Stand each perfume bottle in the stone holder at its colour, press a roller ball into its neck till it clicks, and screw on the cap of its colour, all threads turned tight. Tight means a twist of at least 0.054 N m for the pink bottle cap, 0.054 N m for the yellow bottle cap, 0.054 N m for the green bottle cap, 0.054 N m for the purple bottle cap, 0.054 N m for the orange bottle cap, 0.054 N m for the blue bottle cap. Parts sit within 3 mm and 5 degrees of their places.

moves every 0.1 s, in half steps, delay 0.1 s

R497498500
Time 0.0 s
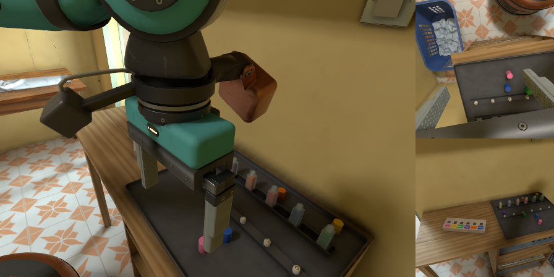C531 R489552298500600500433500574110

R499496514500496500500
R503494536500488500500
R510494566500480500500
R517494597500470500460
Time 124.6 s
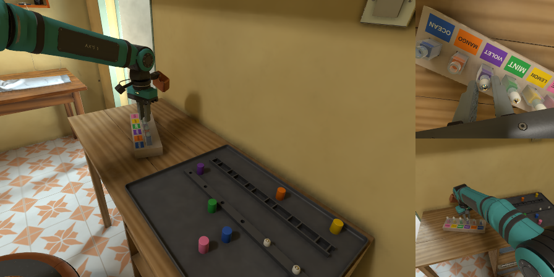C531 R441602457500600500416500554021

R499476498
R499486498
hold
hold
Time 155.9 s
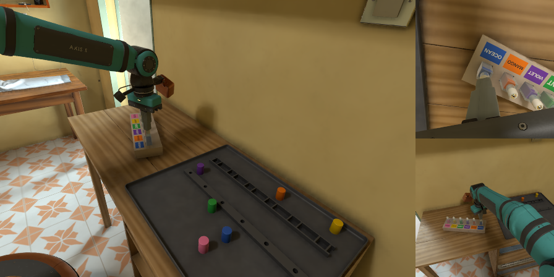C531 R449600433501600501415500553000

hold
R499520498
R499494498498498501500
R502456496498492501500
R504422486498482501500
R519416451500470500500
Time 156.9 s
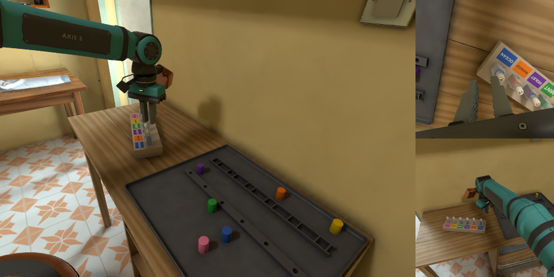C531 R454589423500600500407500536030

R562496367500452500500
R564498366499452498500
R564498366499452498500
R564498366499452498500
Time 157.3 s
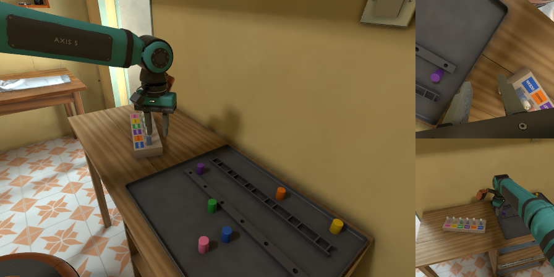C531 R464588402500600501400500510038

R565498367499452498500
R565500367499454498500
R563502369497454500500
R563506369497452500500
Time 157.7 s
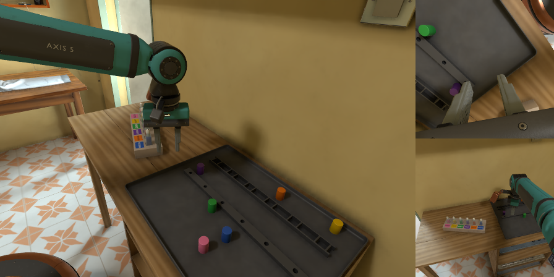C531 R475588381500600501401500483038

R563510369497452500500
R563516369499452498500
R563522369499452498500
R560536371499452498500
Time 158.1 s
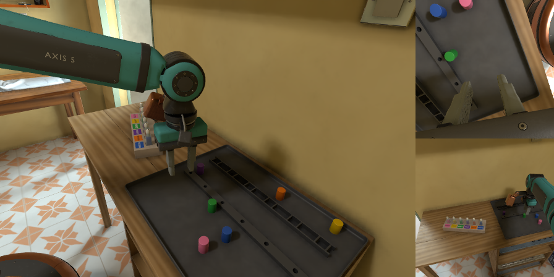C531 R485590361500600501409500458038

R558550378497452500500
R551570394497454500500
R542584412497454500500
R527588442499460498500
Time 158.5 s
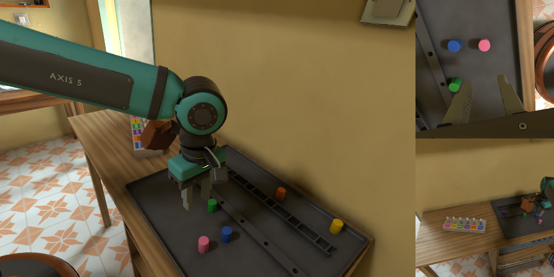C531 R495597341500600501424500435038

R514578466500466500500
R504554486
hold
R499508498499496498500
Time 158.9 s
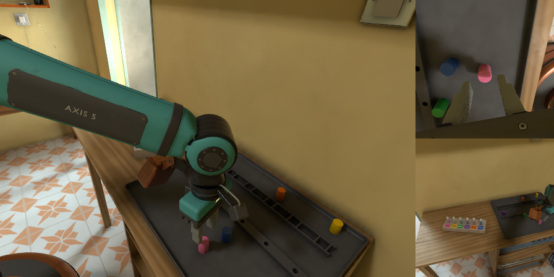C531 R499610334500600501438500421038

hold
hold
hold
hold
hold
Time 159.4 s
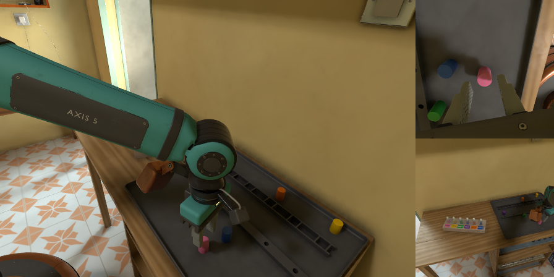C531 R499612333500600500440500420038

R497498503
hold
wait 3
R497516500
R496536501
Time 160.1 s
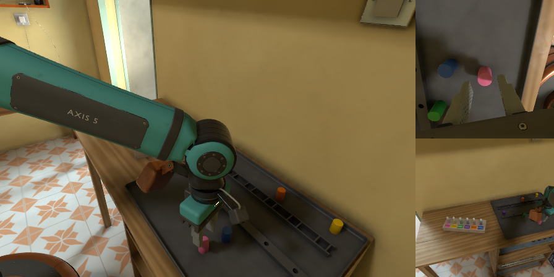C531 R499612334500600500440500420038

R496544501
R498538501
R498522501
hold
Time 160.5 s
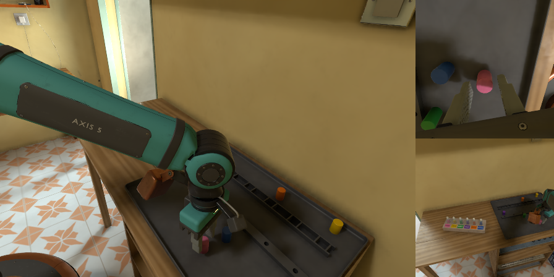C531 R499618334500600500440500420038

R497500500500500500500
R497498500500500500482
hold
hold
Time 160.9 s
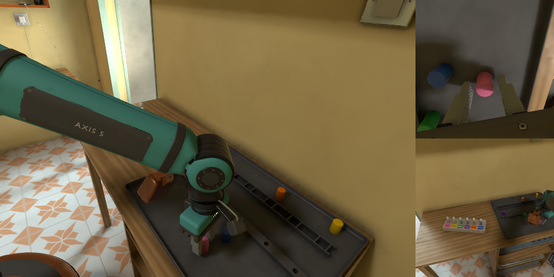C531 R499619334500600500440500420038

R497498500500500500495
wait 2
R498474501500494500500
R497448505500488500500
R491416520500478500500
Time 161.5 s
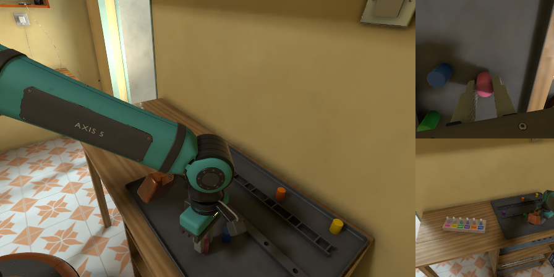C531 R499619334500600500440500420023

R479398540500472500500
R467396568500468500500
R458406591500466500500
R451424612500466500500
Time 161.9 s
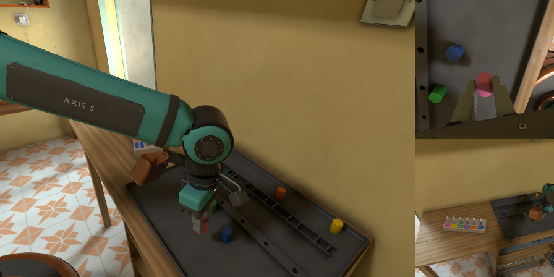C531 R497605339500600500451500413023

R446442624500466500500
R441456630500466500500
R441466633500464500500
R440474636503464500500
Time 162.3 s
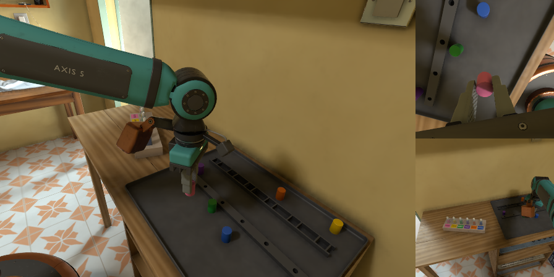C531 R489594357500600499469499405023

R440480636503464500500
R439488637503466500500
R439492637501466502500
R439496637501466502500
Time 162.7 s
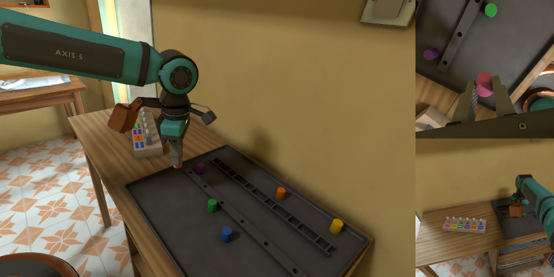C531 R479591379500600500488500401023

R440496639501464502500
R440498639501464502500
R440500639502464499500
R439500637502466499500
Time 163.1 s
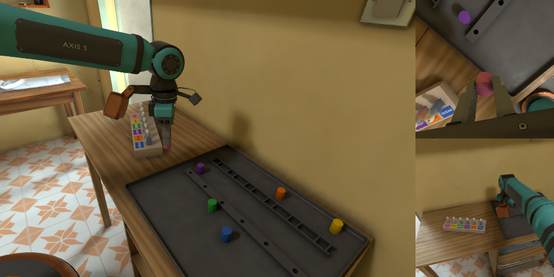C531 R470590401500600499507499400023

R439500637503466500500
R439498637501466502500
R440500639501464502500
R440500639501464502500
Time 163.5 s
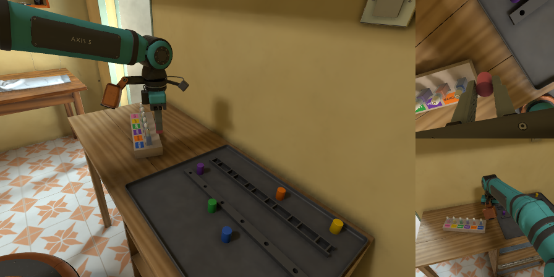C531 R460590423500600500526499403023

R440500639501464502500
R440500639501466502500
R442500638502466499500
R442500638502466499500
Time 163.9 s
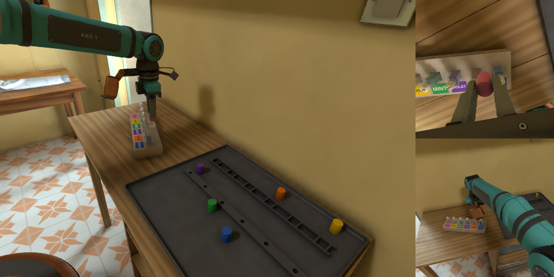C531 R450590445500600499545499411023

R440500636503464500500
R440498636501464502500
R440498636501464502500
R442498632501466502500
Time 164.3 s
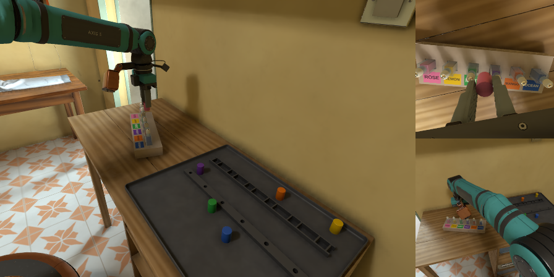C531 R441591467500600500561499421023

R444500625501466502500
R455506603503470500500
R466512576502476499500
R480512542502484499500
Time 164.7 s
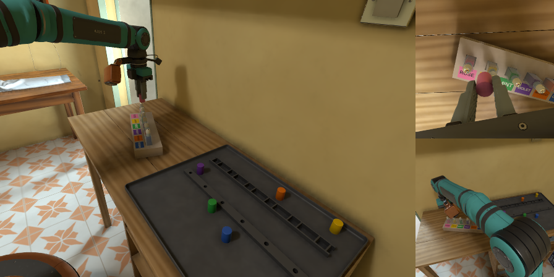C531 R432591488500600499575500434023

hold
hold
hold
hold
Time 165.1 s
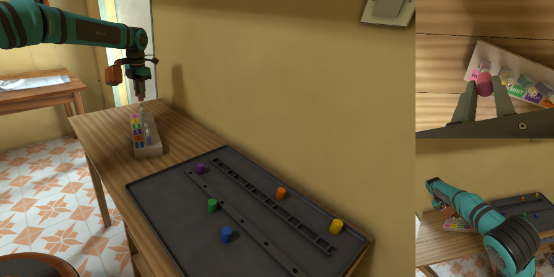C531 R429593493501600500580500439023

hold
hold
R502496496
hold
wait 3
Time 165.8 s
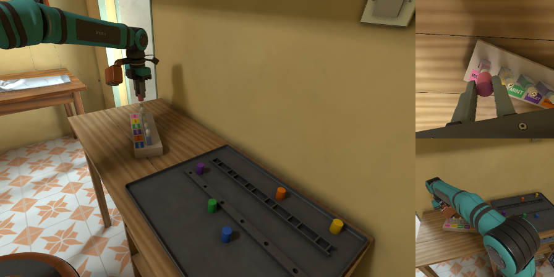C531 R430593493500600500580500439023

R499508496
R499520496
R497530497
R497534497
R499530498
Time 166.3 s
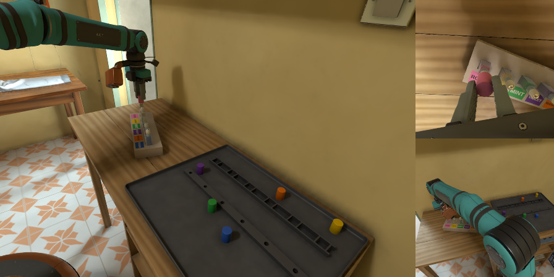C531 R430595493501600500579500439023

R500526497
R500516497
R500508497
hold
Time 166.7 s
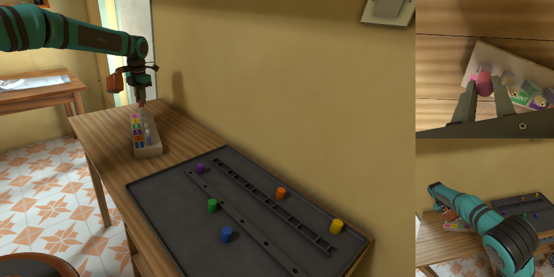C531 R429600493500600500579500439023

hold
R500502497498546501500
R500502497500592500500
R499502498500628500500
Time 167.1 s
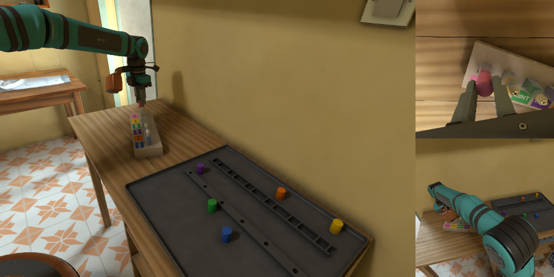C531 R429600493500600500573500431023

R499502498500642500500
R500502497500646500500
R500502497501648502500
R500502497501646502500
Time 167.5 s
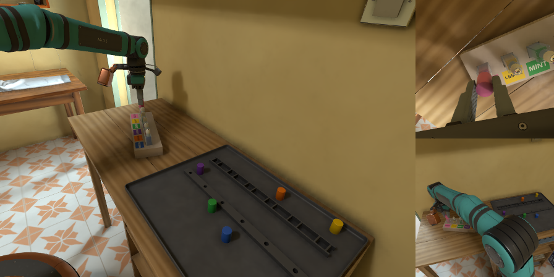C531 R429600493500600500504500400023

R500502497500646500500
R500502497500648500500
R500502497500648500500
R500502497502648499500
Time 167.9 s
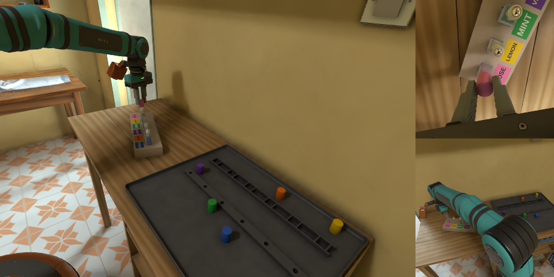C531 R430600493500600500430500428023

R500502497502648499500
R500502497500648500500
R500502497500648500500
R500502497500648500500
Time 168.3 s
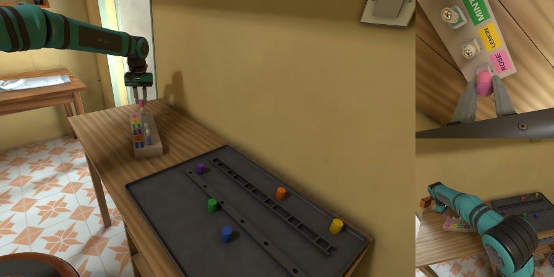C531 R430600493500600500400500502023

R500502497499648498500
R500502497499648498500
R500502497499646498500
R500502497500646500500
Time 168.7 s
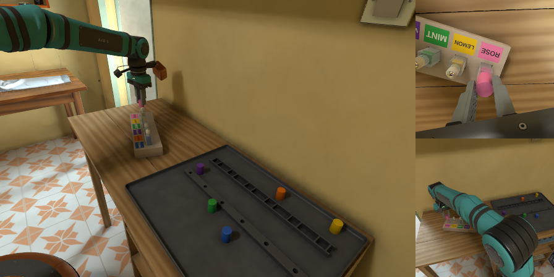C531 R430601493500600500433500574023

R499502496500648500500
R499502496500648500500
R499502496499648498500
R500502497499648498500
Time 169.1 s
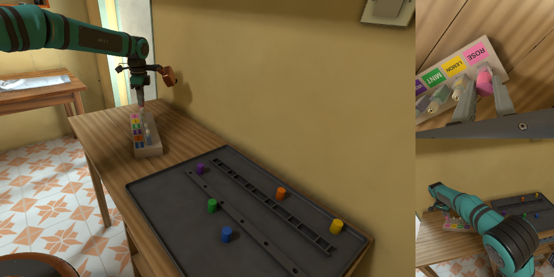C531 R430601493500600501508499600023

R500502497500648500500
R500502497500648500500
R500502497500646500500
R499502498498642501500
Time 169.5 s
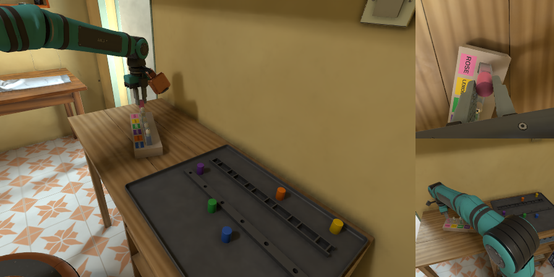C531 R430601493500600501578499562023

R499502498498634501500
R499502498498612501500
R500502497500584500510
R500500497500554500507
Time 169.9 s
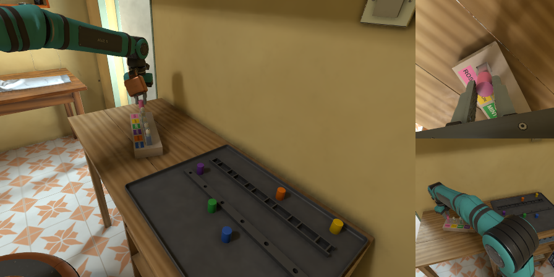C531 R429601493500600500600500497023

hold
hold
hold
hold
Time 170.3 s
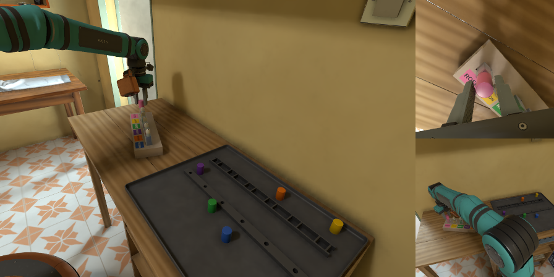C531 R430601493500600500598500480030

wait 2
R499498498500454500500
R499498498500410500500
R500498497500372500500
R500496497500360500500
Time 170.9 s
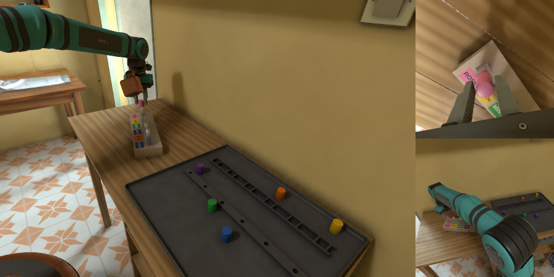C531 R429601493500600500600500498030

R500496497500356500500
R499496498500354500500
R499498498500354500500
R500498497500354500500
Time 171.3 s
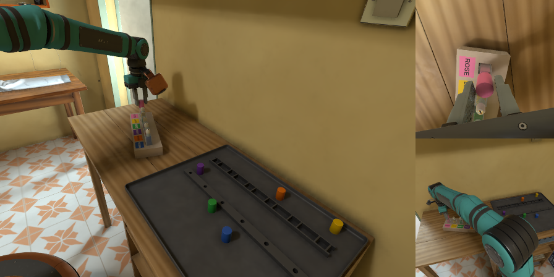C531 R430601493500600500572500570030

R500498497500354500500
R500496497501354502500
R500496497501354502500
R500496497501354502500
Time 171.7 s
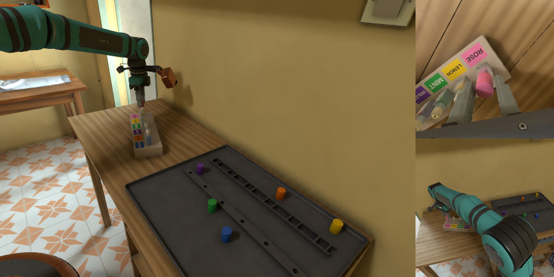C531 R430601493500600499498501600030

R500496497503354500500
R500496497503352500500
R500496497503354500500
R500498497500354500500
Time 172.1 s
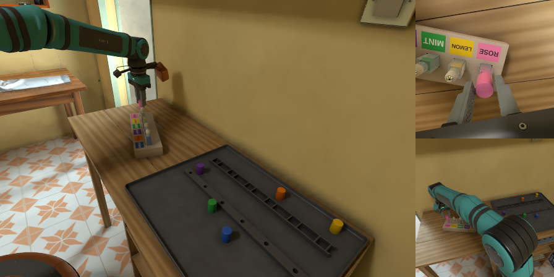C531 R430601493500600500426500567030

R499498498500354500500
R499498498500354500500
R500496497500354500500
R500496497500354500500
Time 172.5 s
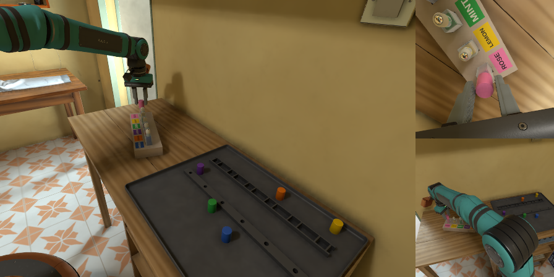C531 R429601493500600500400500492030

R500496497498354501500
R500498497498354501500
R500498497498354501500
R500498497501354502500
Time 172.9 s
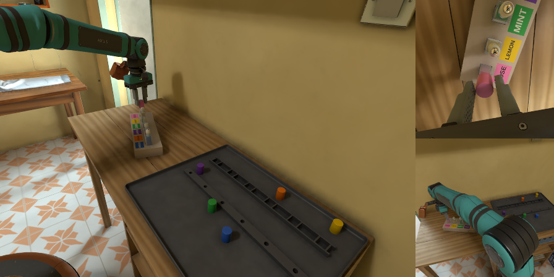C531 R430601493501600500437500422030

R499496498500354500500
R499496498500354500500
R499498498498358501500
R500498497498368501500
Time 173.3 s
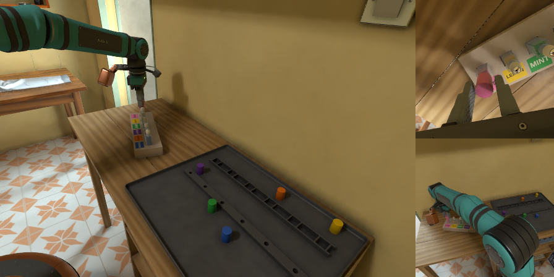C531 R430601493500600500514500401030

R500498497500390500500
R500496497500418500490
R500496497500448500500
R500496497500472500500
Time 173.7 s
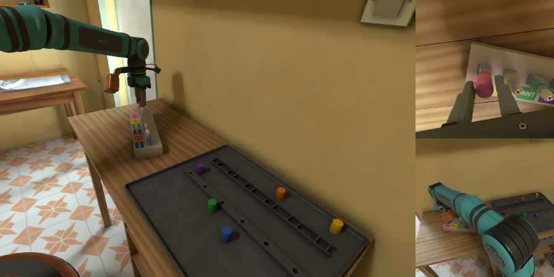C531 R430601493500600500571500430029

R500498497499488498495
hold
hold
hold
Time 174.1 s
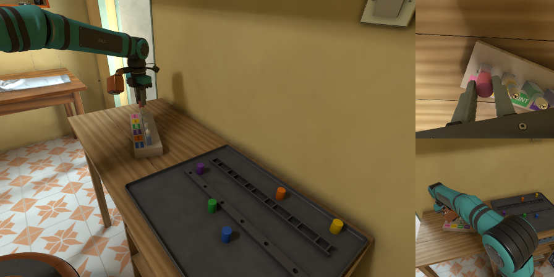C531 R429601493500600500580500440023

hold
R500498497500546500500
R500498497500592500500
R500498497500628500500
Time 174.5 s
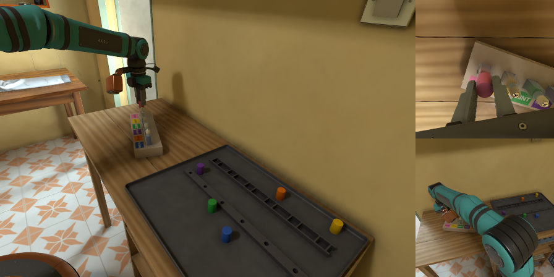C531 R430601493500600500573500431023

R500498497500640500500
R500498497502644499500
R500498497502646499500
R500498497502646499500
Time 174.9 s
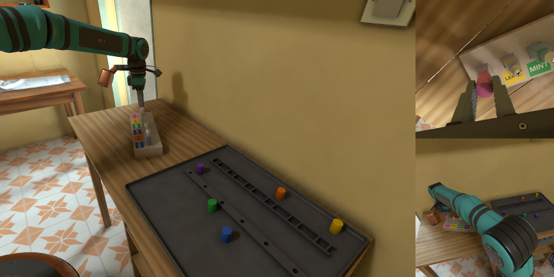C531 R429601493500600500504500400023

R500498497500646500500
R500498497500646500500
R500498497502646499500
R500498497502646499500
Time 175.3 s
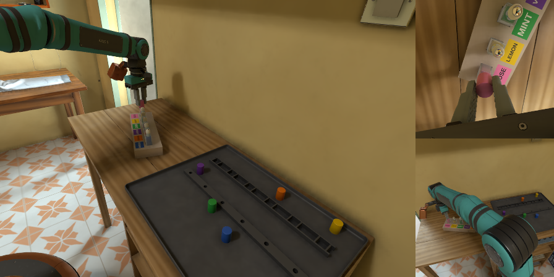C531 R430601493500600500430499429023

R500498497502646499500
R500498497500646500500
R500498497500646500500
R500498497499646498500
